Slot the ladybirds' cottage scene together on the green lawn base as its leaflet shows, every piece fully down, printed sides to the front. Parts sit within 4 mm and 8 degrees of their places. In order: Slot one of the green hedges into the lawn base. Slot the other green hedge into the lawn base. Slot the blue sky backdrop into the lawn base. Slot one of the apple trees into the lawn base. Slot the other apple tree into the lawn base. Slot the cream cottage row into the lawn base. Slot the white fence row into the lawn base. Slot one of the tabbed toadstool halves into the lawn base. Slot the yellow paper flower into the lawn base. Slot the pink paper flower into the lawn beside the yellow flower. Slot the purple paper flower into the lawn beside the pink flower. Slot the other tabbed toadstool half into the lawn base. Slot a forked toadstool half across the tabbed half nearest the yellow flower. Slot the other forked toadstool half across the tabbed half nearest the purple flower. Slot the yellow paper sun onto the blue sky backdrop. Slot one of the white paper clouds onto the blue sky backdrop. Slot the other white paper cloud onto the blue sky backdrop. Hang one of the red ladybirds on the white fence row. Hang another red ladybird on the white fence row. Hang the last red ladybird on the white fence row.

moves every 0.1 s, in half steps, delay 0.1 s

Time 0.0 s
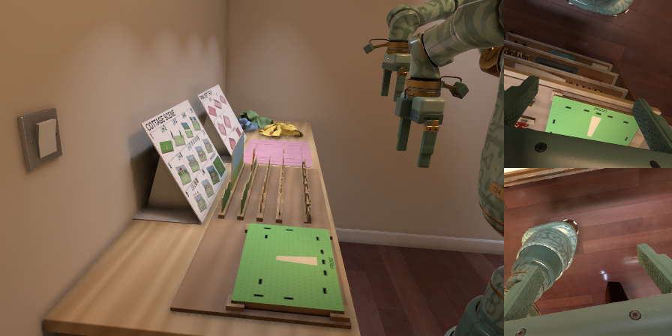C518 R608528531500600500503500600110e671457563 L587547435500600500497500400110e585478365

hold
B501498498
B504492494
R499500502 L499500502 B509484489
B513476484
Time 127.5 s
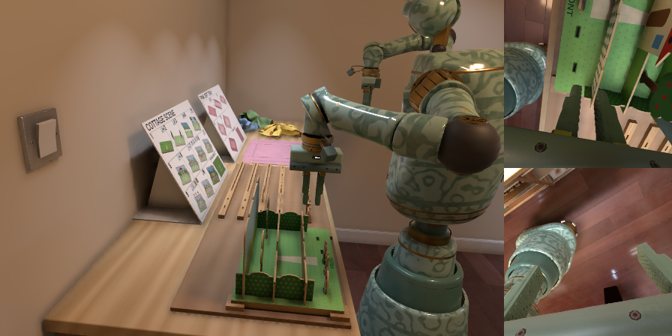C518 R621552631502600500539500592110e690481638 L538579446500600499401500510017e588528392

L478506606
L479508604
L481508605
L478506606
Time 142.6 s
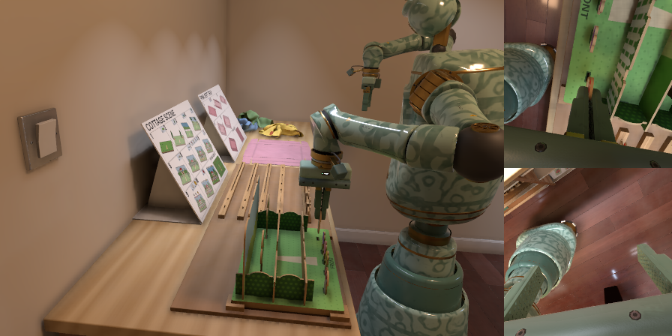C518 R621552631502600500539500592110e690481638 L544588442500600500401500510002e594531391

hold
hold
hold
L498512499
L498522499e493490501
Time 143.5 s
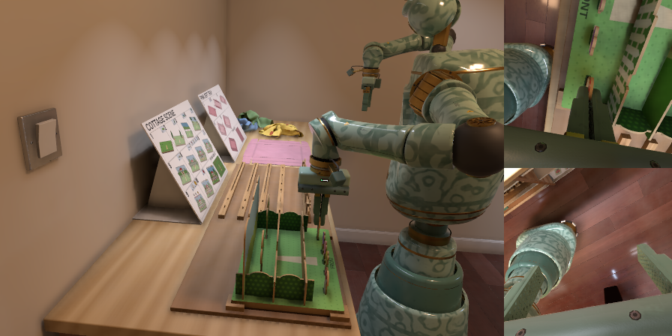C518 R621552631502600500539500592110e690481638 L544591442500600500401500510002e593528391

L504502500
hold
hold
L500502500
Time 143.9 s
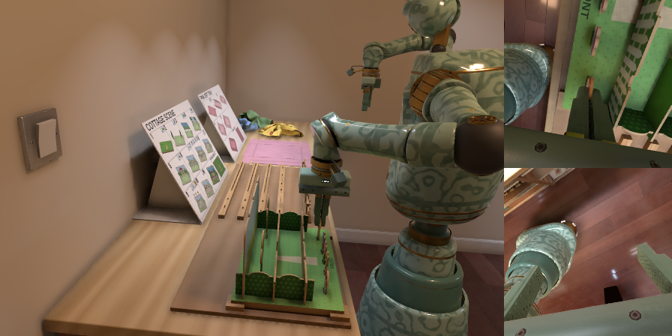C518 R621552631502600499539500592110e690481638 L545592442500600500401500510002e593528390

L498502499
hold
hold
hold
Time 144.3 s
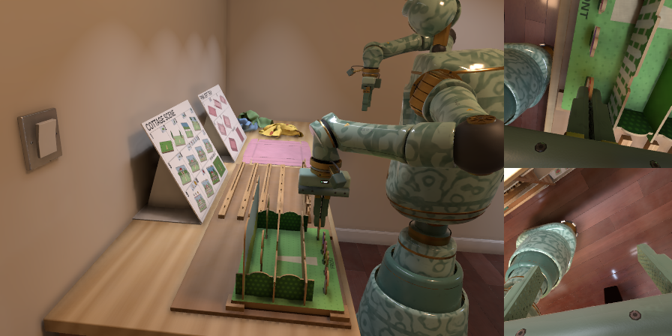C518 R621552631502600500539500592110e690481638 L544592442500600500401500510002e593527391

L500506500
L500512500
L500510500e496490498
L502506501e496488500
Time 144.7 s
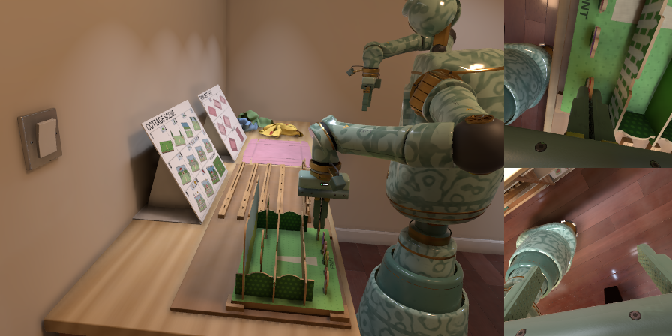C518 R621552631502600500539500592110e690481638 L544594442500600500401500510002e593527391

L502504501
hold
hold
hold
L500500500500500500515
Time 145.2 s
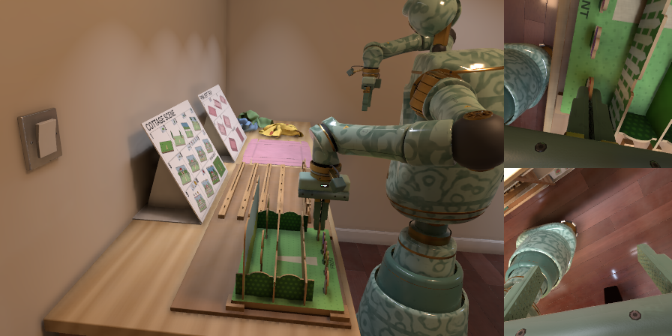C518 R621552631502600499539500592110e690481638 L544594442500600500401500510002e592526391

hold
hold
hold
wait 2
L500486500
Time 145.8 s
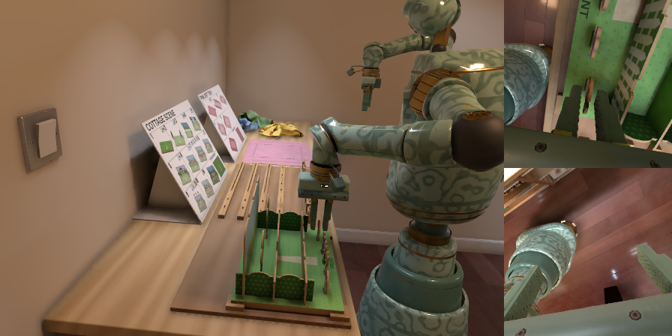C518 R621552631502600500539500592110e690481638 L544595442500600500401500510017e592526391

L500472500
L499456506
L493446517
L480454537
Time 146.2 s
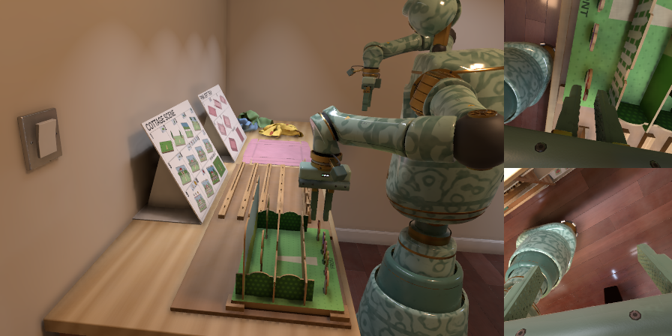C518 R621552631502600500539500592110e690481638 L544587443500600500401500510017e592525390

L468470558
L456490577
L450508585
L451518590
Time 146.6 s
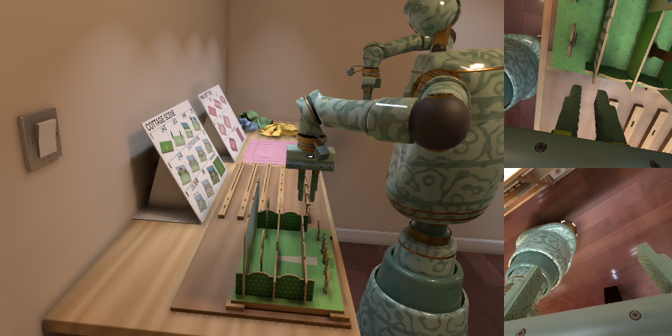C518 R621552631502600500539500592110e690481638 L536582457500600499401500510017e577520396

L453522589
L459524576e421478568
L466524559e443488556
L477522538
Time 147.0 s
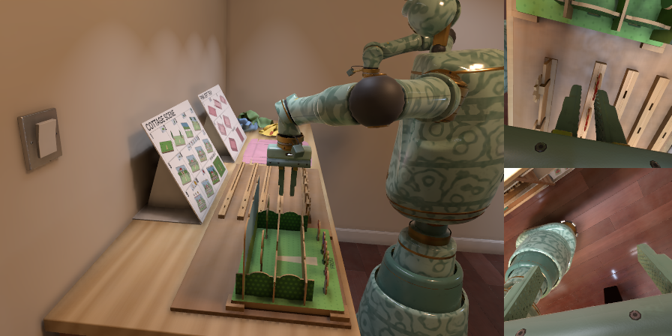C518 R621553631502600500538500592110e690481638 L526588475501600499401501510017e556514411

L489522519
L495512507
L499504502
hold
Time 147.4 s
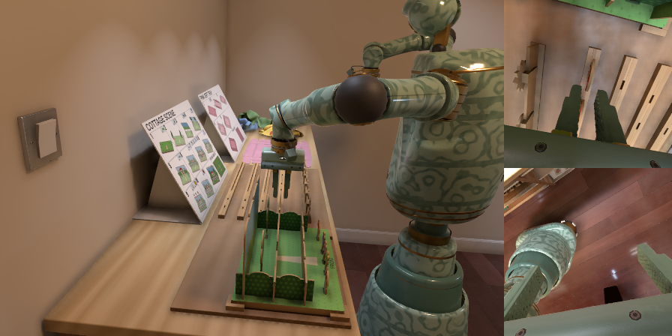C518 R621552631502600500539500592110e690481638 L524591479500600499401500510017e551515416

hold
L501506498
L502516501
L502524501
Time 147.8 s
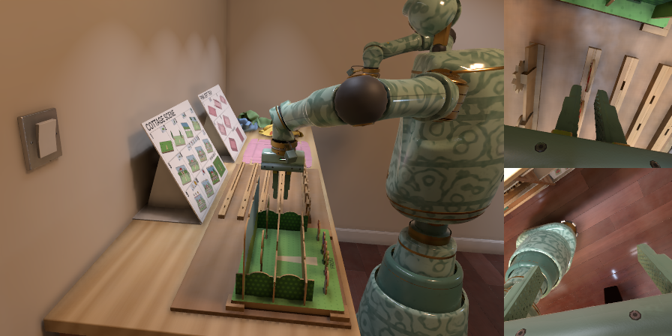C518 R621552631502600500539500592110e690481638 L524592479500600500401500510017e551515416

L500530500
L500526500
L501518498
hold
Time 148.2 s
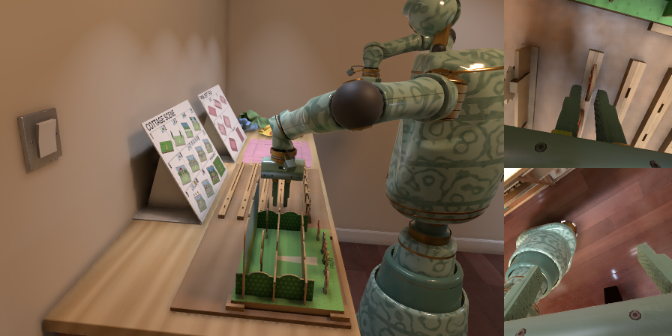C518 R621552631502600499539500592110e690481638 L524598479500600499401500510017e549517417

hold
hold
hold
L502500501
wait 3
L500498500500500500483
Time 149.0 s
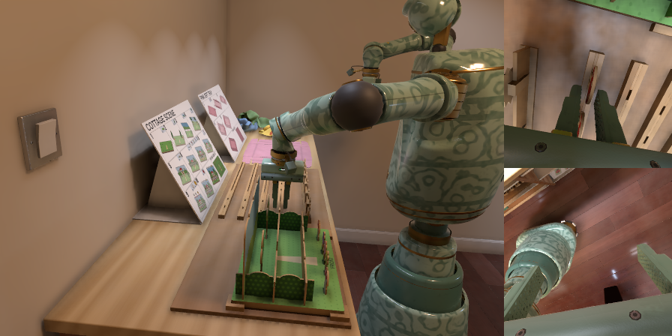C518 R621552631502600500539500592110e690481638 L524599479500600500401500510017e549518417

hold
hold
L502500501
hold
hold
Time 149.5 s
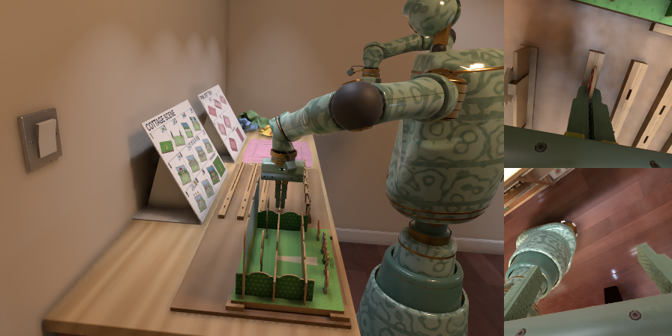C518 R621552631502600500539500592110e690481638 L524599479500600500401500510002e549518417

L500488500
L500472500
L502452501
L501436498
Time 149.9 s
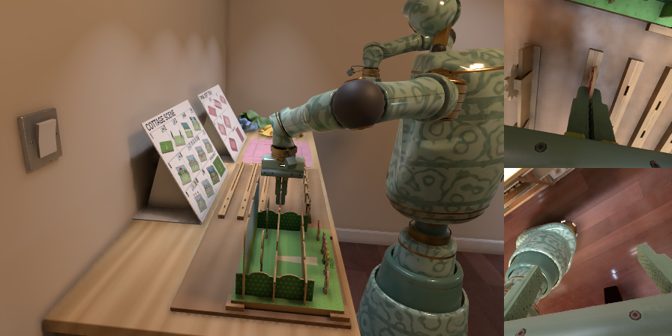C518 R621552631502600500539500592110e690481638 L524595479500600500401500510002e550517417

L504432486
L506434470500496500500
L507446453500484500500
L508462440499470497500
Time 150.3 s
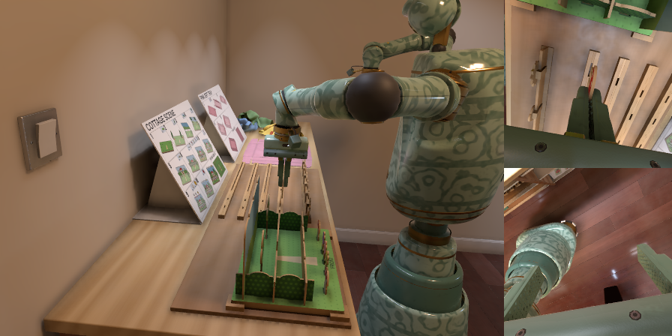C518 R621553631502600499539500592110e690481638 L525580475499600500400499507002e554513412

L510474437499464497500
L508480436498464499500
L508484436498464499500
L511488435498462499500
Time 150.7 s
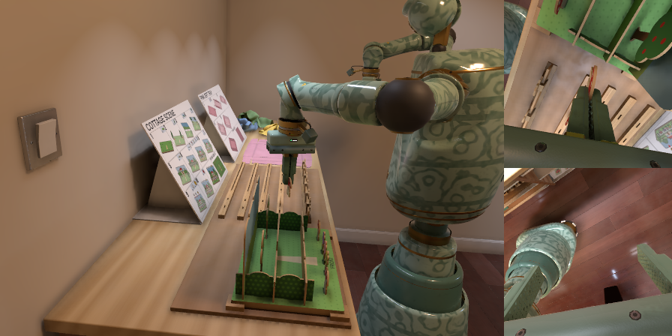C518 R621552631502600499539500592110e690481638 L527575461500600500402500481002e565514403

L511490435500464500500
L510492437500464500500
L510494437498462499500
L510494437498464499500e546524483
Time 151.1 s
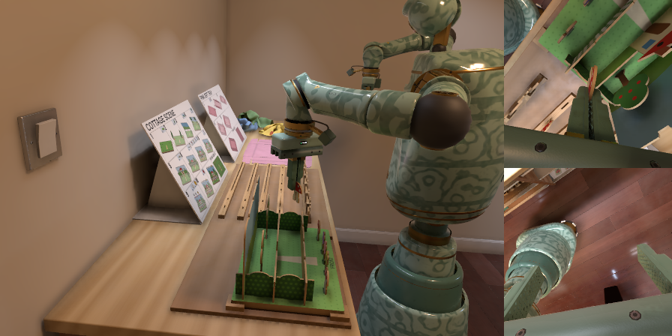C518 R621552631502600499539500592110e690481638 L529573447500600500411500454002e577519396

L510492437498464499500e544526484
L508492436498464499500e543522486
L508492436501464498500e542518488
L509492439500464500500e539514491
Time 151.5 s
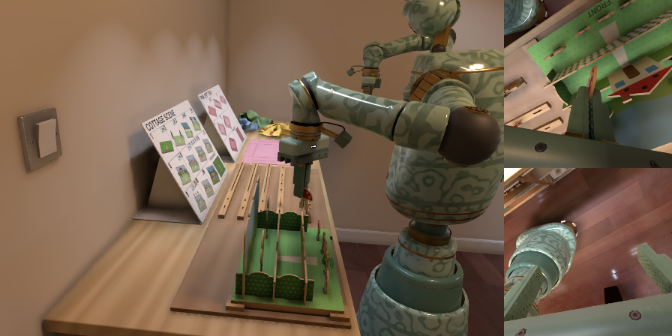C518 R621552631502600499539500592110e690481638 L531571433500600500427500431002e587524392

L509492439498464499500e536512492
L510494437498464499500
L510494437500466500500
L509494439500466500500
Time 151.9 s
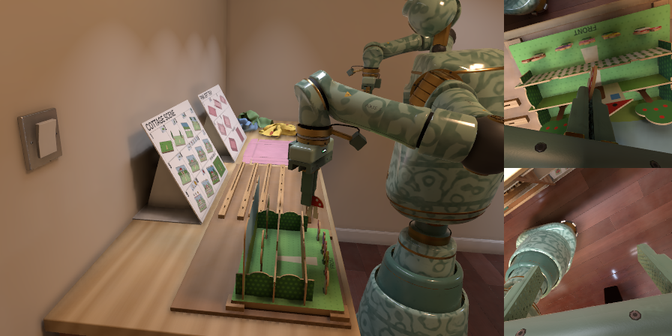C518 R621552631502600499539500592110e690481638 L533569419500600500449500414002e596527390

L509498439498464499500
L509502439498464499500e522510499
L510506437500464500500
L509514439500466500500
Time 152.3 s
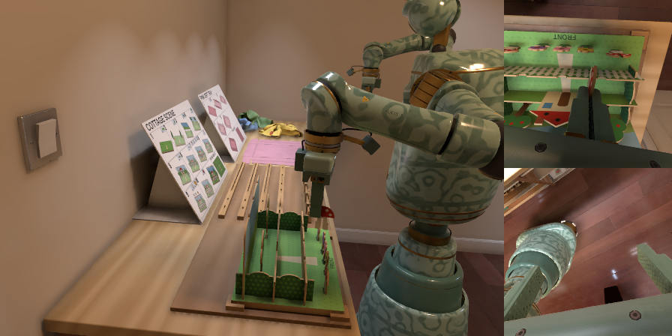C518 R621552631502600499539500592110e690481638 L534569405500600500475500403002e602529389

L508528445497476501500
L507538457497488501500e516522503
L504534476e507520503
L501526492e506514502
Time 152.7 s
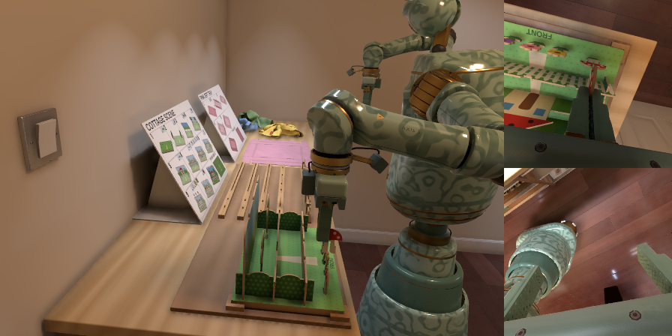C518 R621552631502600499539500592110e690481638 L536576394501600500490500400002e606532389

L500514500
hold
hold
hold
L503510499
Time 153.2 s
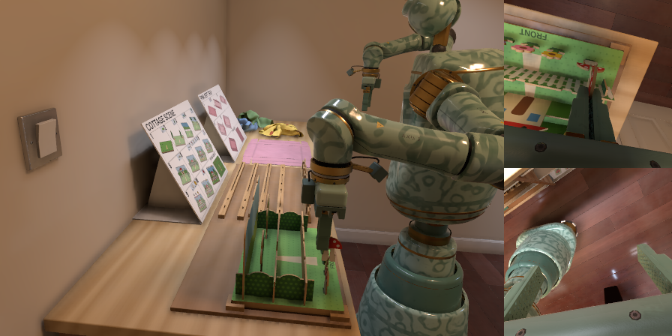C518 R621552631502600499539500592110e690481638 L536579394500600499490499401002e607533390

L503518499
L501518498
L501516498
L503514499
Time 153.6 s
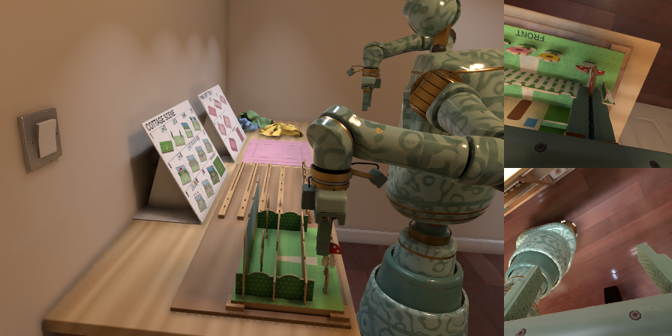C518 R621552631502600500539500592110e690481638 L536582394500600499490499401002e607534390

L502514501
L500522500e503516503
L501532498e502522505
L500538500
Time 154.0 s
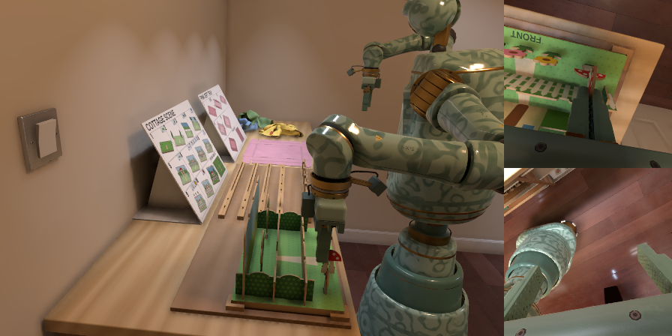C518 R621552631502600499539500592110e690481638 L537586394500600499490499401002e608536390

L500538500
L501530498
L501520498
hold
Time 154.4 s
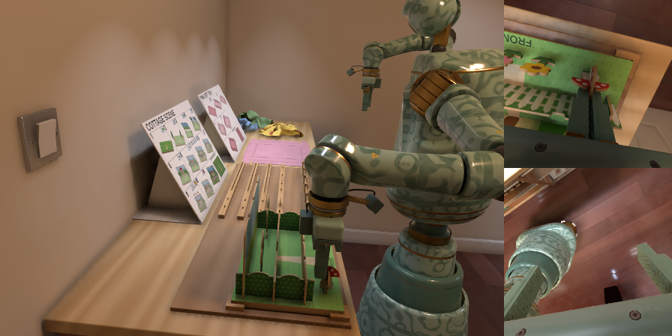C518 R621552631502600500539500592110e690481638 L537594394500600499490500401002e608539391

L502502501
hold
hold
L500500500500500500515
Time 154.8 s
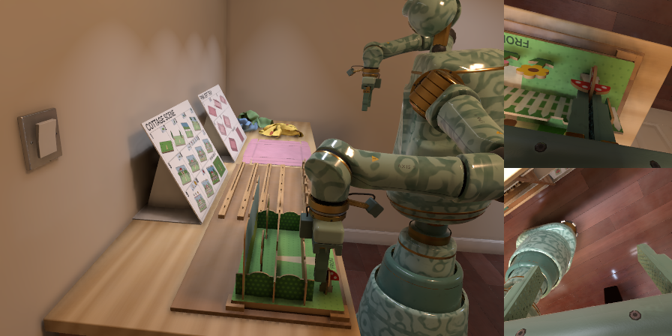C518 R621552631502600500539500592110e690481638 L537595394500600499490499401002e608539391

hold
hold
hold
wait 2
L502488501
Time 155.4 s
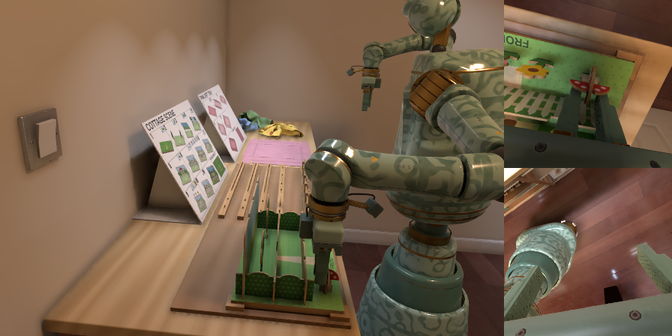C518 R621552631502600500539500592110e690481638 L537595394500600499490499401017e608539391

L502472501e498496499
L500456504e499490497
L498446514500502500500e493480495
L495450537501508498500e487476494
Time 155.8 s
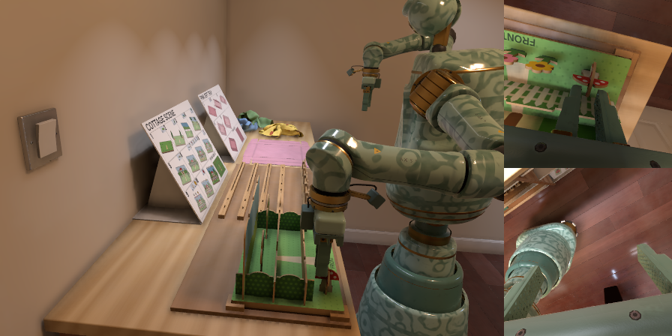C518 R621552631502600500539500592110e690481638 L537589394500600499490499401017e608538391

L493462556501516498500e480476496
L493476567500526500500e477484499
L493488573500534500500e474488500
L492496575501536498500e467488501
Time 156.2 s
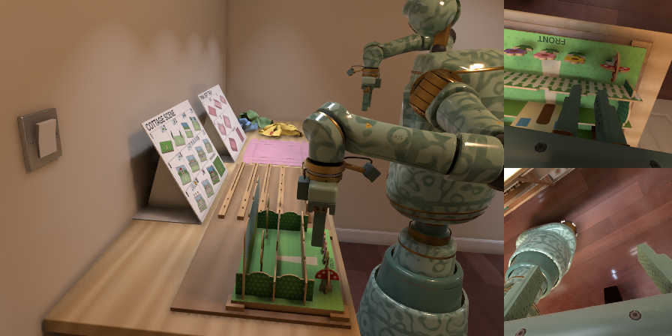C518 R621552631502600500539500592110e690481638 L535581405500600499477499403017e605533390

L492500575501536498500e467488501
L490504574502536501500e463490504
L492506575502536501500e461488505
L492506575500536500500e456486507
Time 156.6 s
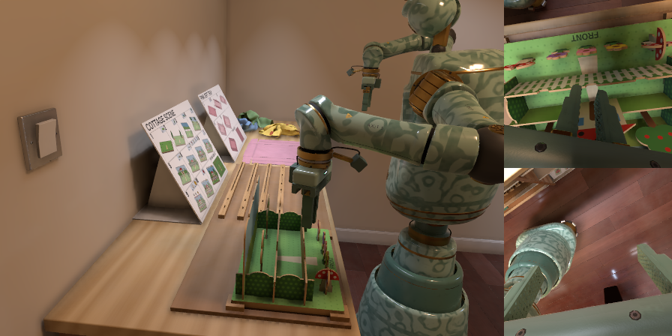C518 R621552631502600500539500592110e690481638 L533581422500600499452499413017e597531390

L493506573500536500500
L490504574502538501500
L492506575503536499500
L492508575501536498500
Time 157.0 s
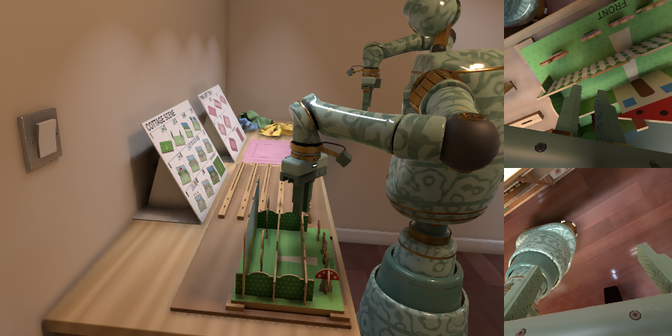C518 R621552631502600500539500592110e690481638 L532582438500600499429499430017e586526392

L492506575500536500500
L492504575502536501500
L492506575502536501500
L490506574502536501500e439478541
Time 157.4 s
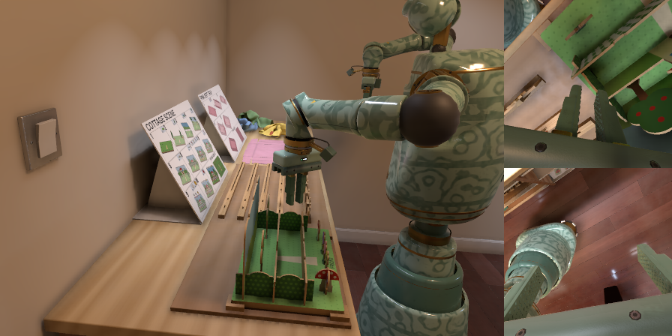C518 R621552631502600500539500592110e690481638 L530584455501600499412500452017e572518398

L492506575502536501500e441484546
L491506577502536501500
L491506577502536501500
L492508575502536501500
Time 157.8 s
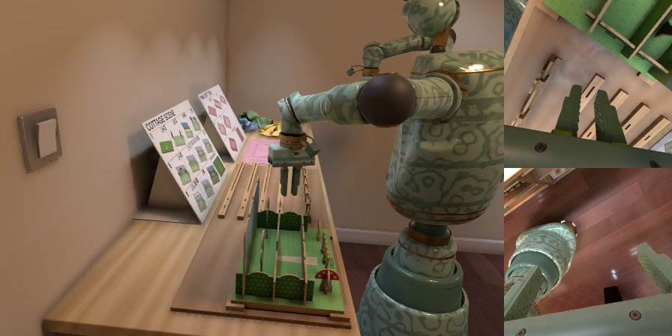C518 R621552631502600500539500592110e691481638 L528585471500600498402500478017e557513409

L491510572502536501500
L492514570502530501500
L491516566502524501500
L494516545502514501500
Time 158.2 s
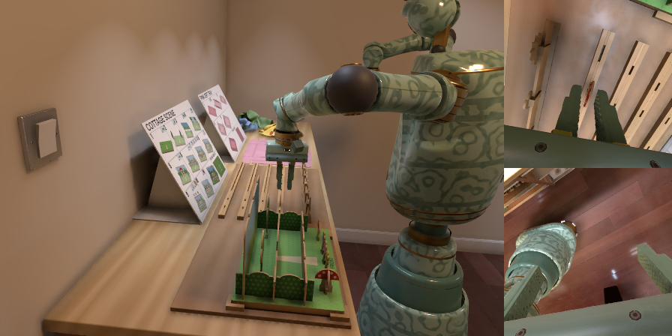C518 R621552631502600500539500592110e690481638 L527588487500600499400500504017e546511423

L498514525
L498508510
hold
L500500500
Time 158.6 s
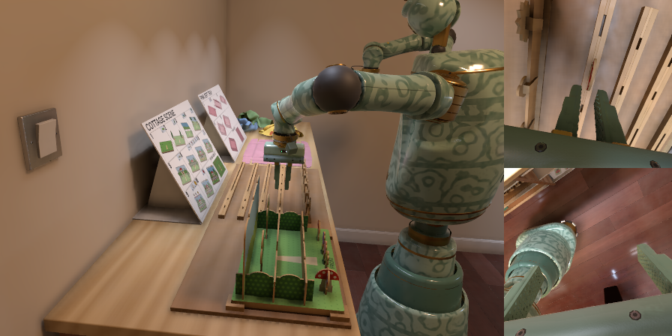C518 R621552631502600500539500592110e690481638 L526591494500600499401500510017e542512429

hold
hold
L500506500
L500516500
L501526498
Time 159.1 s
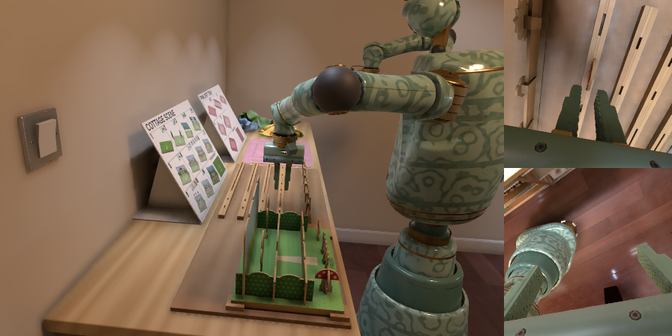C518 R621552631502600500539500592110e691481638 L526592494500600499401500510017e542512429

L501530498
L500524500
L500516500
L500508500
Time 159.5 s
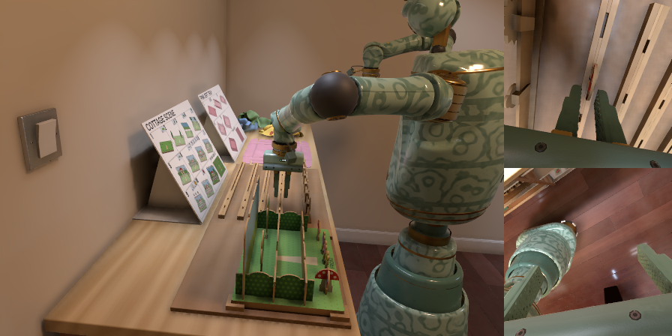C518 R621552631502600499539500592110e690481638 L526598494500600499401500510017e541515430

hold
hold
hold
L501500498500500500483
hold
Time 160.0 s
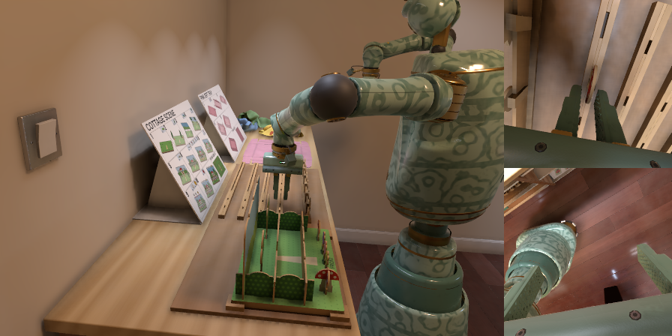C518 R621552631502600500539500592110e690481638 L526599494500600499401500510017e541516430

L502498501
hold
hold
hold
L500486500
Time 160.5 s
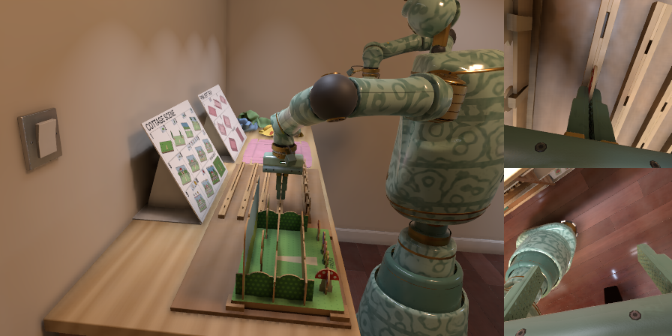C518 R621552631502600499539500592110e690481638 L526599494500600499401500510002e541516430

L501470498
L501452498
L502436494500498500500
L508436482501490498500
